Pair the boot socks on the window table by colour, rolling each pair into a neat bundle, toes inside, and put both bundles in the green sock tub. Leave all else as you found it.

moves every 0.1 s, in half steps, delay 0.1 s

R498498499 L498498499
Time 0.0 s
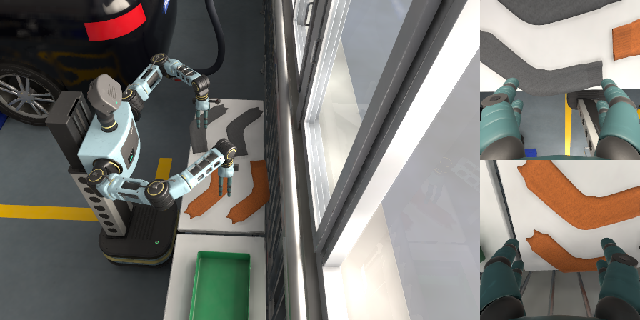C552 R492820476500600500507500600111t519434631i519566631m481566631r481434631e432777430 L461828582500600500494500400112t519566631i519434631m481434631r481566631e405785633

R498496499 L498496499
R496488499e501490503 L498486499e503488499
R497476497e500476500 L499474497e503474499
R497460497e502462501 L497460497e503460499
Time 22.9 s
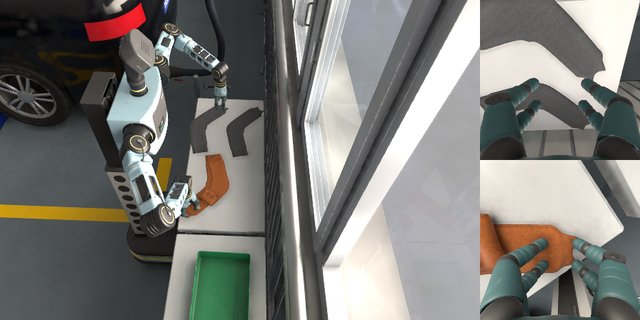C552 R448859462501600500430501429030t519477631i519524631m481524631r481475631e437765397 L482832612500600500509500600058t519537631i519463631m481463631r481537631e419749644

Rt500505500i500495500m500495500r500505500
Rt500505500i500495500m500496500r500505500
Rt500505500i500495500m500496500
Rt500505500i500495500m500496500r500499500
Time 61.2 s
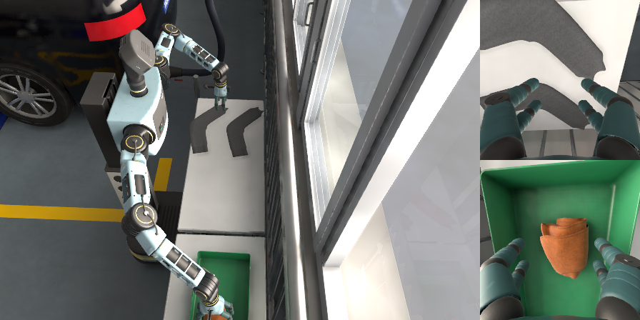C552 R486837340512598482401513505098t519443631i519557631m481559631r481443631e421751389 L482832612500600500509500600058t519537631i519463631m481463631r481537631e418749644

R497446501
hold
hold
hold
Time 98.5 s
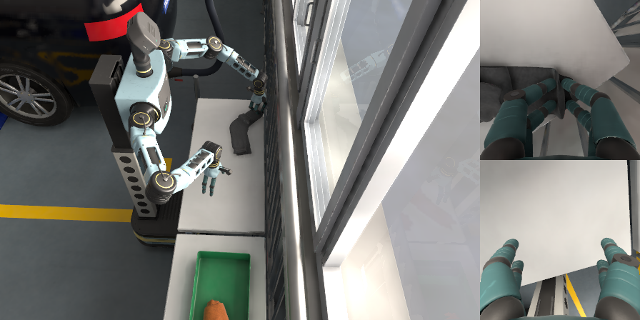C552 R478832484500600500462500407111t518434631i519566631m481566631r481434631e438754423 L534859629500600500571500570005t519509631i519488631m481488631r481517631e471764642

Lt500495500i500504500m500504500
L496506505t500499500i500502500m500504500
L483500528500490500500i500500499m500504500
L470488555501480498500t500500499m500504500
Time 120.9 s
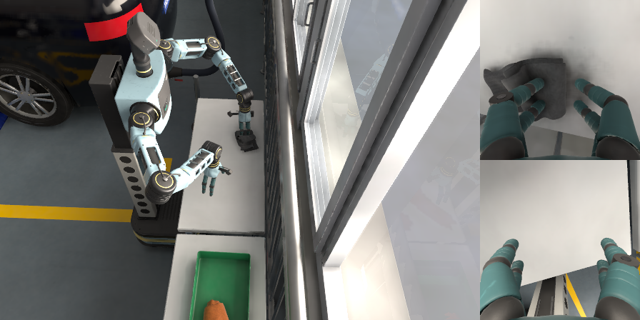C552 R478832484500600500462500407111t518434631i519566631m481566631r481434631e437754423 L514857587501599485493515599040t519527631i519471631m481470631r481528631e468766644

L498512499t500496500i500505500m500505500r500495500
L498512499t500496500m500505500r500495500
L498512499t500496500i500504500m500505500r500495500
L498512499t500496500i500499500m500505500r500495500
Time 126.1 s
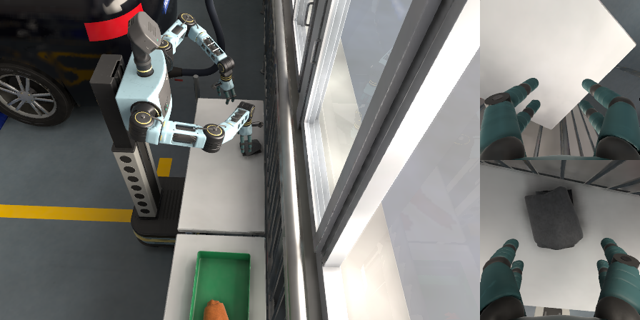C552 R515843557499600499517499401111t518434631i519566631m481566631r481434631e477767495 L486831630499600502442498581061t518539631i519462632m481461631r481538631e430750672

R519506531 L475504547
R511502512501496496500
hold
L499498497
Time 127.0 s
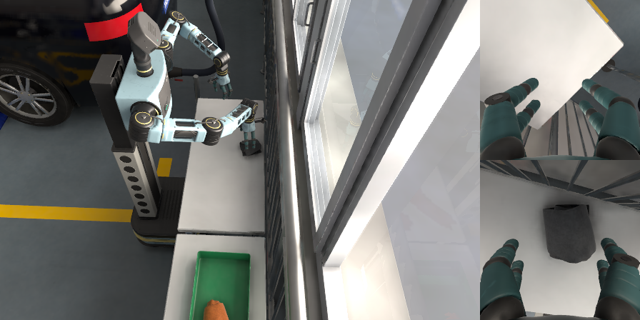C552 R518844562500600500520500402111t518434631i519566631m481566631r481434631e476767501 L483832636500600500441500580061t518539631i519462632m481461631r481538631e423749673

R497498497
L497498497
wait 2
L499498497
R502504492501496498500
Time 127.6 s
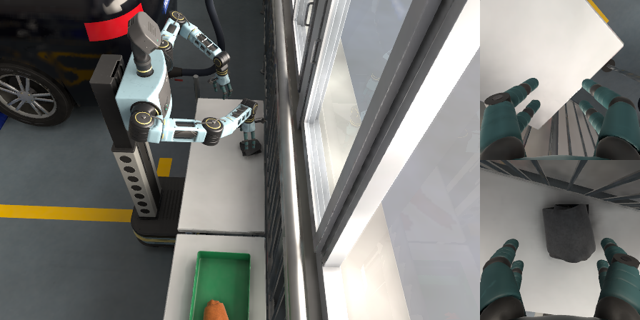C552 R518844561500600500520500402111t518434631i519566631m481566631r481434631e476767501 L483832636500600500441500580061t518539631i519462632m481461631r481538631e423749673

R512516481504486495500
R517532474505482491500
R514546477504486493500
R507558485
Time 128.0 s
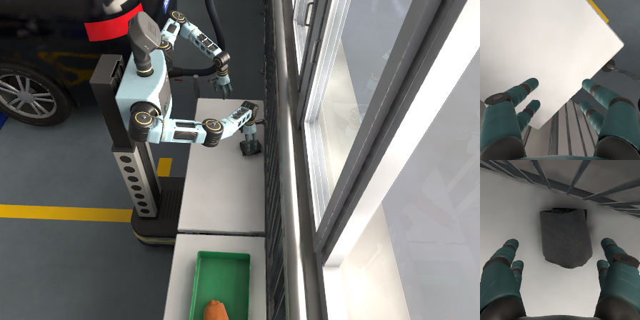C552 R520848559503600502527501404111t518434631i519566631m481566631r481434631e475770498 L484832635500600500441500580061t518539631i519462632m481461631r481538631e423749673

R502564494
R499556497
hold
hold
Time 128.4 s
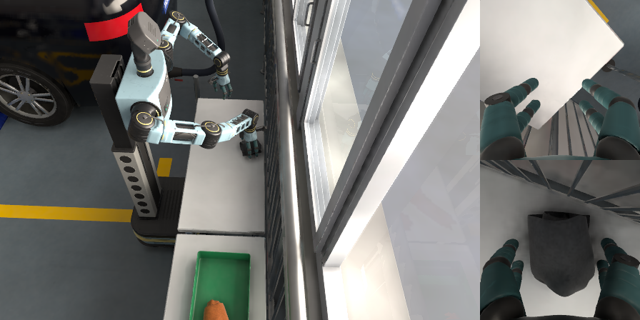C552 R521858558504600503529502404111t518434631i519566631m481566631r481434631e472774503 L484832636500600500441500580061t518539631i519462632m481461631r481538631e423749673

hold
hold
hold
Rt500512500i500487500m500488500r500512500 L498498499
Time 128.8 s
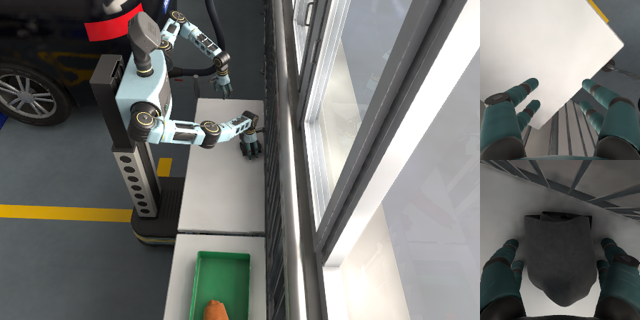C552 R521859558504600503529502404111t518434631i519566631m481566631r481434631e472774502 L484832635500600500441500580061t518539631i519462632m481461631r481538631e423749673

hold
Rt500511500i500488500m500489500r500511500
Rt500511499i500489499m500490499r500510499
Rt500512500i500489500m500489500r500510500
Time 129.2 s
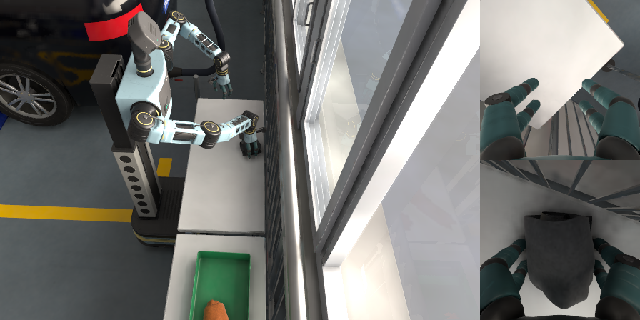C552 R521859558504600503529502404087t518448631i519551631m481553631r481448632e472774502 L484832636500600500441500580061t518539631i519462632m481461631r481538631e423749673

Rt500505500i500495500m500490500r500510500
Rt500504500i500495500m500496500r500504500
Rm500496500r500504500
Rt500507500i500490500m500492500r500508500
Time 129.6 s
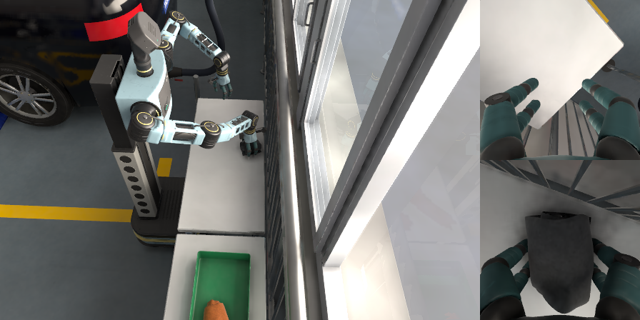C552 R521859558504600503529502404072t518456631i519544631m481545631r481455631e472774502 L484832636500600500441500580061t518539631i519462632m481461631r481538631e423749673

Rt500514500i500480499m500481499r500518499
Rt500515499i500478498m500479498r500520498
Rt500511499i500485498m500485498r500514498
Rt500509499i500491499m500491499r500509499
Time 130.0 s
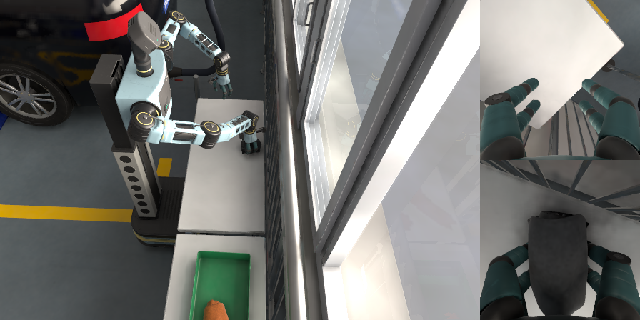C552 R521859558504600503529501404038t518470630i519525630m481527630r481473630e472774502 L484832636500600500441500580061t518539631i519462632m481461631r481538631e423749673

Rt500507500
Rt500505500i500498500m500498500r500502500
hold
R497492491500502500500i500500501m500501501r500499501
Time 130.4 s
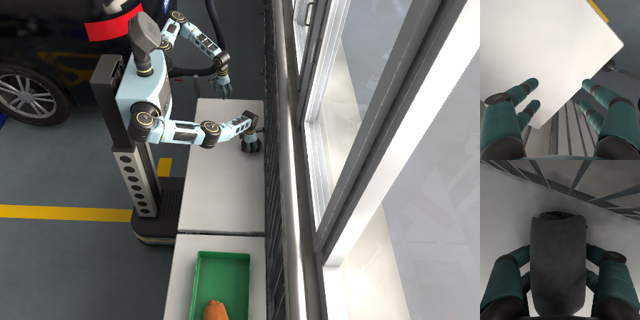C552 R521859558504600503529502404030t518476630i519523630m481524630r481476630e472774502 L483832636500600500441500580061t518539631i519462632m481461631r481538631e423749673

R491470468500508500500
R485446441500518500500i500500501
R481428414500524500500
R478424398500530500500
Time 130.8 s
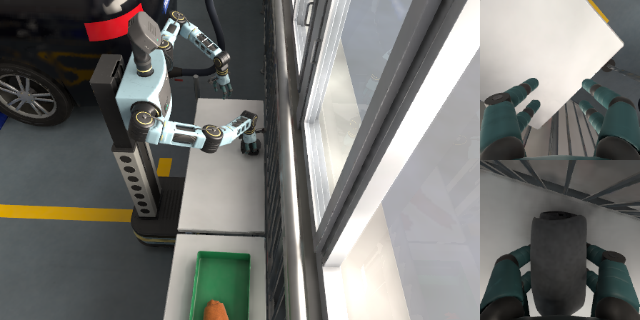C552 R520851549505600503520501402030t518477630i519523631m481525631r481475631e476770488 L484832636500600500441500580061t518539631i519462632m481461631r481538631e423749673

R476432390499534502500t500500501
R474444383499536502500
R472454371499538504500
R470458363499542504500t500501500
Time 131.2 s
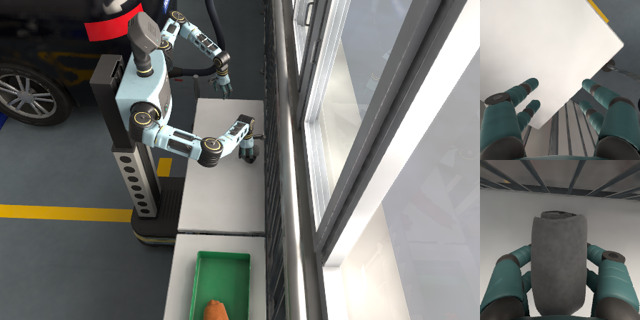C552 R516841529506600502499502400031t518476631i519523631m481525631r481475631e475763465 L484832636500600500441500580061t518539631i519462632m481461631r481538631e423749673

R467462351499546504500
R467464345499548502500
R465466340497550501500t500501500
R465470338497550501500
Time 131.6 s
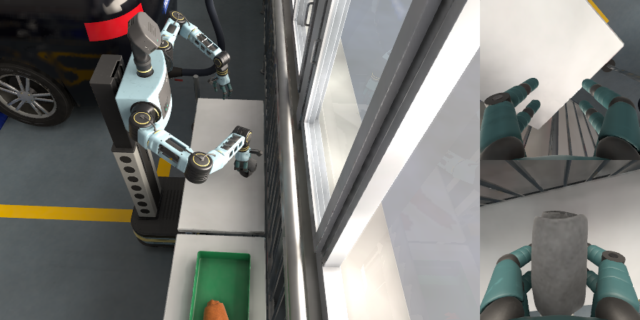C552 R511834502506600500471502404030t518477631i519523631m481525631r481475631e464758443 L484832635500600500441500580061t518539631i519462632m481461631r481538631e423749673

R465474338497550501500
R467478340497548501500i500499500
R465484344498548499500
R466488351498546499500t500501500m500499500
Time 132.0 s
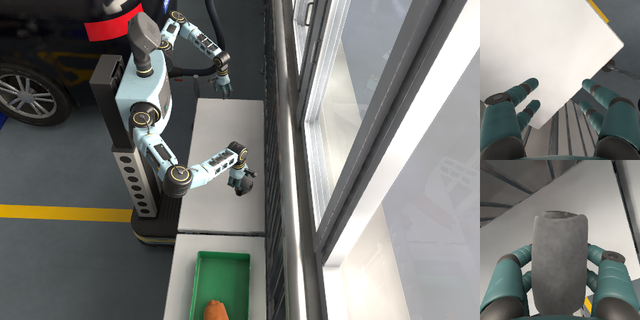C552 R506830474506600498444502417030t518477631i519523631m481525631r481475631e446754428 L483832635500600500441500580061t518539631i519462632m481461631r481538631e423749673

R468494356498544499500r500501500
R471498361498544499500
R471500361498544499500i500499500
R469502360498544499500
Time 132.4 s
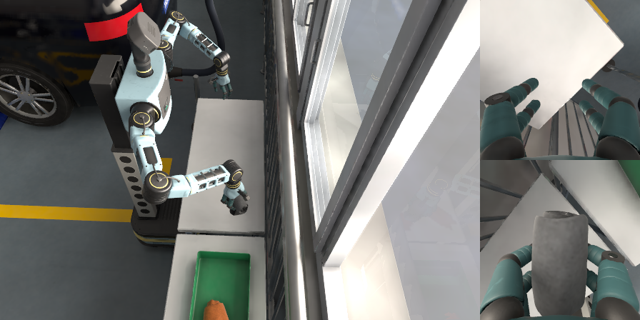C552 R501830449506600496423502436029t518478631i519523631m481524631r481475631e431752421 L483832635500600500441500580061t518539631i519462632m481461631r481538631e423749673

R468504358499544497500
R469506358499544497500t500501500m500499500
R469508358499544497500r500501500
R469508360499542497500i500499500
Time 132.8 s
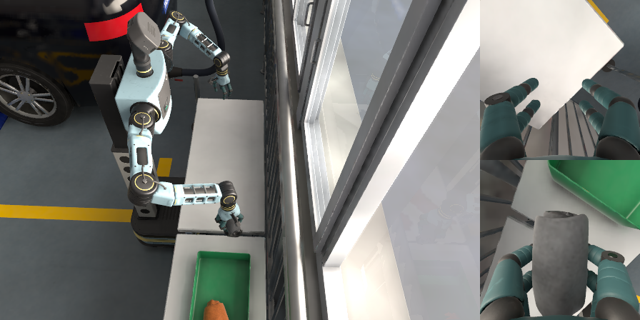C552 R496831423506600495409503459028t518478631i519523631m481524631r481476631e421750419 L483832635500600500441500580061t518539631i519462632m481461631r481538631e423749673

R470508364499540497500
R471508373499540497500i500498500
R473508380497538497500t500501500
R476508390497534497500m500499500r500501500
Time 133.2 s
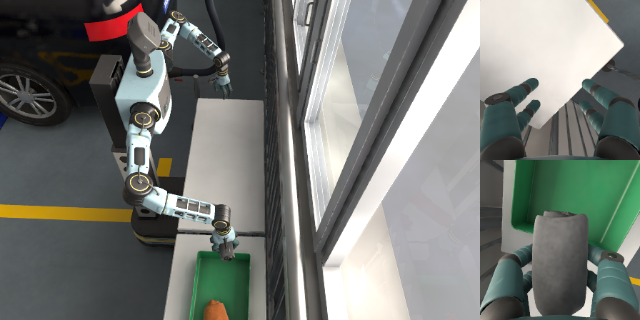C552 R492833402505600494402504480027t518478631i519522631m481524631r481476631e419750418 L483832635500600500441500580061t518539631i519462632m481461631r481538631e423749673

R479508401497530497500
R481506414499526497500
R484504430499522497500t500501500
R488502446499518497500m500499500r500501500
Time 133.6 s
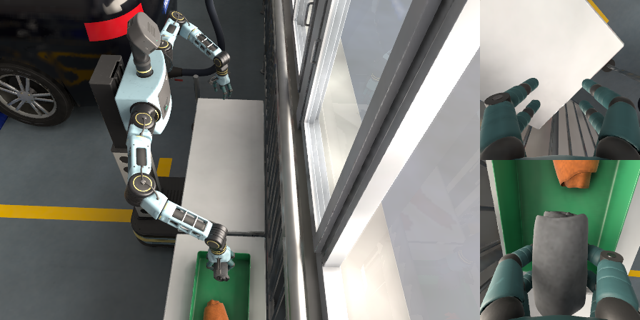C552 R489834383506600493400506500026t518479631i519522631m481523631r481477631e422751419 L484832635500600500441500580061t518539631i519462632m481461631r481538631e423749673

R493500470
Ri500498500
R498498499t500501500
R497498501498500499500m500499500r500501500
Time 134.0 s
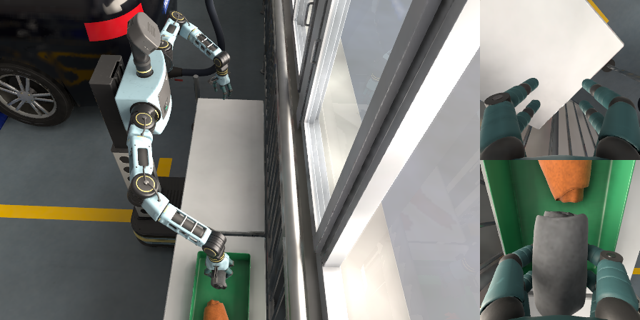C552 R488835379506600492400506505025t518479632i519521631m481522631r481477631e423752419 L483832635500600500441500580061t518539631i519462632m481461631r481538631e423749673

hold
Rt500502499
Rm500499500r500501500
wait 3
R499530502
